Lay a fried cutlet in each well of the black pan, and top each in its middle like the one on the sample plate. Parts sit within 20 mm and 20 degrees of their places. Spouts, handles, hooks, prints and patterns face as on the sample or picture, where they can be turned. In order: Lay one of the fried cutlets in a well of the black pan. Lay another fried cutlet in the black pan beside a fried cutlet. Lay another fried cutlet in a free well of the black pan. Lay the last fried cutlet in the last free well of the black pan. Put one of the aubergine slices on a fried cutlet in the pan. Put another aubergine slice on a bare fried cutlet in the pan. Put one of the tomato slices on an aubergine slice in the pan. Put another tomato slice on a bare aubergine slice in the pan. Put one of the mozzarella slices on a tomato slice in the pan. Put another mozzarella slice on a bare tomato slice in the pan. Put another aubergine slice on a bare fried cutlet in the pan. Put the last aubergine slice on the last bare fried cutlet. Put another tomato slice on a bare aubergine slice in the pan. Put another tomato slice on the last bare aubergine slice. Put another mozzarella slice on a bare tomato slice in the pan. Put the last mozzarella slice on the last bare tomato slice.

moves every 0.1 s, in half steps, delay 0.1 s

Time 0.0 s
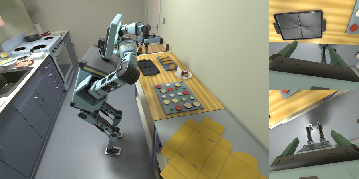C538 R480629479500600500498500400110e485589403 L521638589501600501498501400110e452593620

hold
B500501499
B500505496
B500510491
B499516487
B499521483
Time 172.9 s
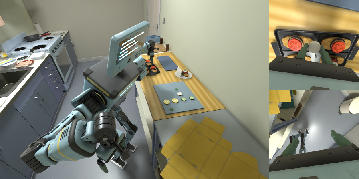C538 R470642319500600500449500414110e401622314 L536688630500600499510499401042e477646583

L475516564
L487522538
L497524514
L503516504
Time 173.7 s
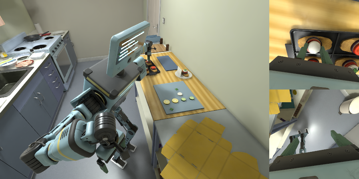C538 R470642319500600500449500414110e401622314 L531694641500600500510500400042e481646583

hold
hold
hold
L500498500
L500496500
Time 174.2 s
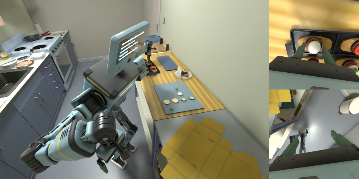C538 R470642319500600500449500414110e401622314 L531694641500600500510500400056e481646583

L501486498
L503470495
L509460475
L520460441
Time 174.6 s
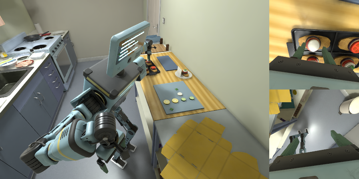C538 R470642319500600500449500414110e401622314 L532688639500600500510500400056e480644584

L530470414
L534484402
L537494400
L538500398
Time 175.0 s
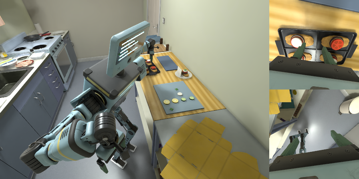C538 R470642319500600500449500414110e401622314 L539683619500600501510501400056e474647582

L536502399
L536502399
L538502398
L538502398
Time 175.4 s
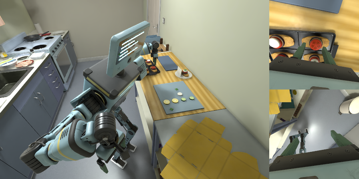C538 R470642319500600500449500414110e401622314 L547684597500600501510501400056e475651582

L538502398
L538500398
L537500400
L537502400
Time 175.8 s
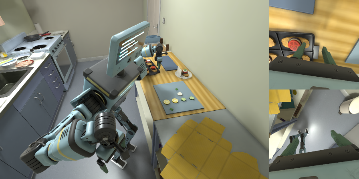C538 R470642319500600500449500414110e401622314 L556684575500600500510500401056e483652583

L537500400
L537500400
L537500400499500502500e573480498
L537500400e577478496
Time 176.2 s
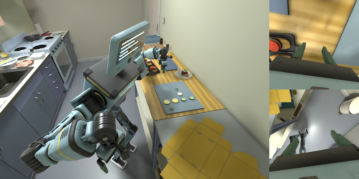C538 R470642319500600500449500414110e401622314 L564684552500600500510500401056e497650583

L537502400e580478490
L537500400
L537500400
L536500402
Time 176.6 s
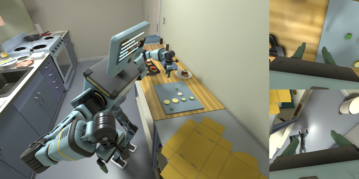C538 R470642319500600500449500414110e401622314 L572684530500600500510501401056e516644579

L537500400
L537500400
L537500400
L537502400
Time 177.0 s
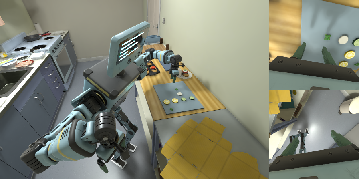C538 R470642319500600500449500414110e401622314 L581684508500600500510500401056e536638570

L537508400
L536516403
L531530417
L522542437
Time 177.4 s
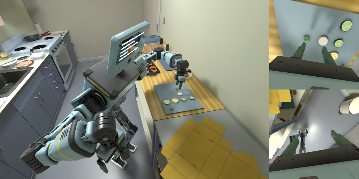C538 R470642318500600500449500414110e401622314 L588687487500600501510500401056e552632555

L513546462
L506538485
L502524496
L502510501
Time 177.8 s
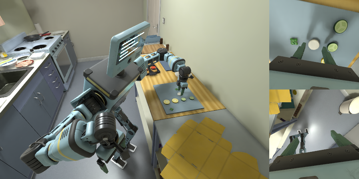C538 R470642319500600500449500414110e401622314 L590695482500600500510500400056e555633550

hold
hold
hold
L497516501500500500492
L497530501
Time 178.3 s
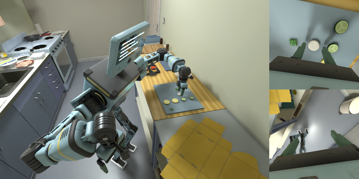C538 R470642319500600500449500414110e401622314 L590696482501600500510500400056e555633551

L500526500
L501512498
L500504500
hold
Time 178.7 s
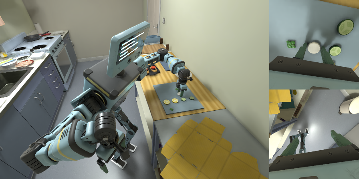C538 R470642319500600500449500414110e401622314 L590700482501600500510500400048e556634550

hold
L500500500499500502493
L500498500
hold
hold
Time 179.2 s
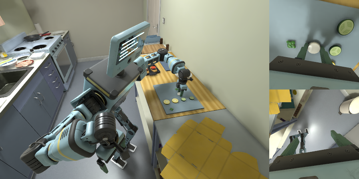C538 R470642319500600500449500414110e401622314 L590700482500600500510500400041e556634550

hold
hold
hold
L499478502
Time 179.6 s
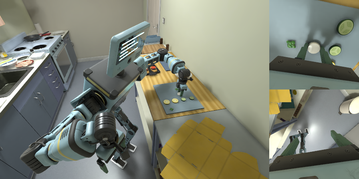C538 R470642319500600500449500414110e401622314 L590700482500600500510500400042e556634550

L495456509
L486446535
L473452567
L465468588
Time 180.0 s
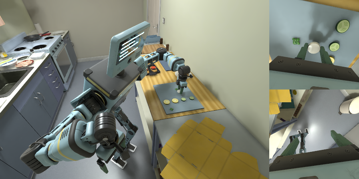C538 R471642318500600500449500414110e401622314 L588691488500600500510500400042e549633558

L460484597
L460494601
L460498601
L460500601
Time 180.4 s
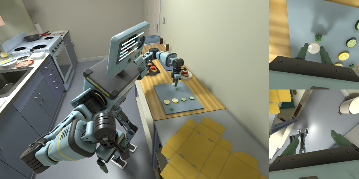C538 R470642319500600500449500414110e401622314 L579688509500600499510499400041e531641573

L460500601
L460500601503500499500
L461500599e406534527
L461500599e406516523
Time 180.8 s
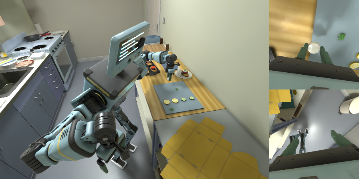C538 R470642319500600500449500414110e401622314 L570688531500600500510500400042e510650580

L460500601e410506516
L460500601e413506510
L460500601500500500500e418508504
L461500599e421490503
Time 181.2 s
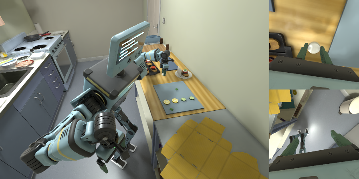C538 R470642319500600500449500414110e402623314 L561688554500600500510500400041e490652583

L461498599e428486500
L460498601e437496496
L460500601e446496494
L461504599
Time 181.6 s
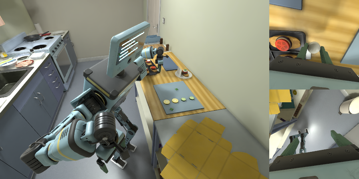C538 R470642319500600500449500414110e401622314 L552688576500600500510500400041e476650582

L463506596
L467510584
L473516567
L484524539
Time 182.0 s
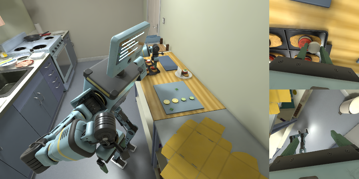C538 R470642319500600500449500414110e401622314 L544690596500600499510499400041e470651581

L495526513
L501516503
hold
L500500500
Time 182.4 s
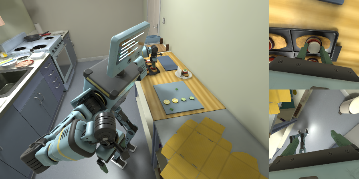C538 R470642319500600500449500414110e401622314 L543694599500600500510500400041e469652581

hold
L500500500501500498510
hold
L500498500500500500500
